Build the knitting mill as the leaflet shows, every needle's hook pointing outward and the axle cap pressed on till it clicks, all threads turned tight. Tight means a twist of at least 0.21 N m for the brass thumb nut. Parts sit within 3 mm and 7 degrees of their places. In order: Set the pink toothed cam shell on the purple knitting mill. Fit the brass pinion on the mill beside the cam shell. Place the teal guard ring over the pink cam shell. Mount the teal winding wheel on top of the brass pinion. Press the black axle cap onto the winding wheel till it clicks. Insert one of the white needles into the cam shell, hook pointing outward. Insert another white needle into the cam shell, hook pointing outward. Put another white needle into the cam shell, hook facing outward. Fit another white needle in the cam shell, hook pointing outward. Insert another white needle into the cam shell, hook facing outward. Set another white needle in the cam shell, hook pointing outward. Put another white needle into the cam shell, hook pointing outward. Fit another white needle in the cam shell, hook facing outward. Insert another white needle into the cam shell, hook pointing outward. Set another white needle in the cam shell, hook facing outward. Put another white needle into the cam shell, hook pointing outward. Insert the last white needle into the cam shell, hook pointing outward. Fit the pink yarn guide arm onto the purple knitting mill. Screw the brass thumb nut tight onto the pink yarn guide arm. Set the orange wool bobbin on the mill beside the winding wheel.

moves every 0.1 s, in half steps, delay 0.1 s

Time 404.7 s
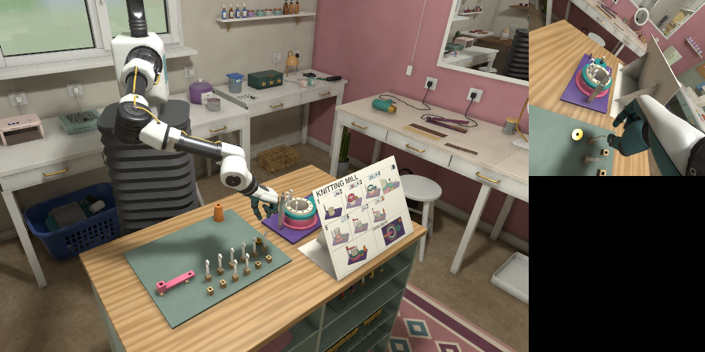C530 R502681486502600499590499545006t515532624i516562625m506544574r490540566l479539560e411602486

R477550461499472503500
R491550478501484502500
R499546490501494502500
R504538494
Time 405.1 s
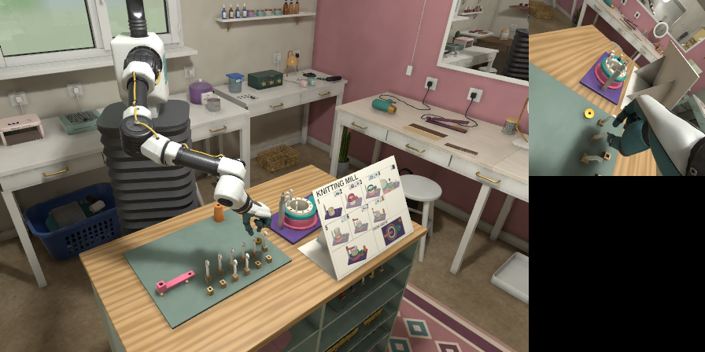C530 R496690479500600500579500561006t515532624i516562625m506544574r490540566l479539560e412615490

R506524494
hold
R504506494
hold
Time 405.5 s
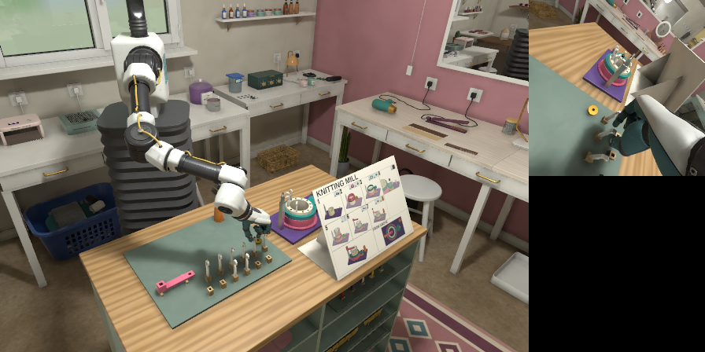C530 R496695479500600500579500562006t515532624i516562625m506544574r490540566l479539560e413620493

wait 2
R507504496
R509504495
hold
R506504494
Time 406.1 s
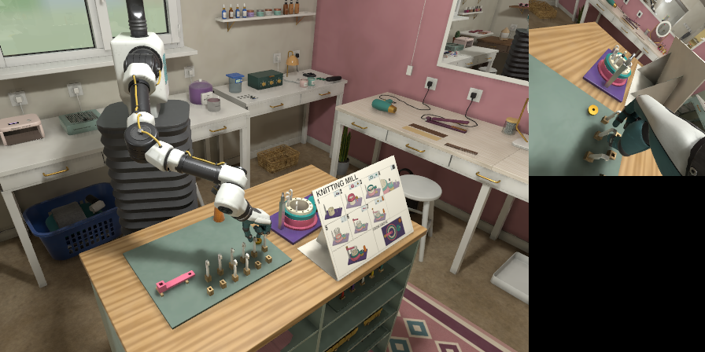C530 R496695479500600500579500561006t515532624i516562625m506544574r490540566l479539560e413621493

hold
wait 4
R507502496500498500500t499505500i500495500
R506502494499498498500
R506502494t500505500i501494500
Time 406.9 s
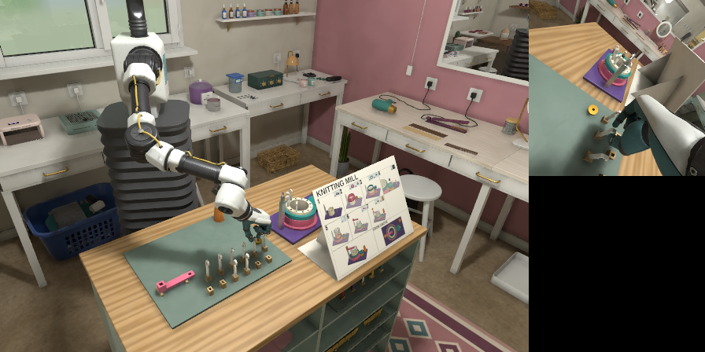C530 R496695479500600500578500562002t515534624i516559626m506544574r490540566l479539560e414621493

Rt501505500i501494500
Rt500505500i500495500
Rt500501499i500498499
Rt500505498i501494497m500500499r500500499l500500499
